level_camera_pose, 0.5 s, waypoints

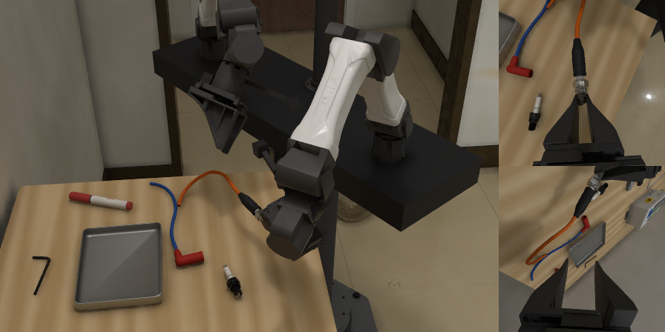R -62 740 1103, -43 70 -57, -17 -68 -71, 42. L 18 821 976, -21 88 43, 81 -9 58, 13. Camera 901, -1 58 81, 100 2 0
R484685526457570443483432429042 L505705494479588543581491558013

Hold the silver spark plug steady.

L498697509464582545549476584003
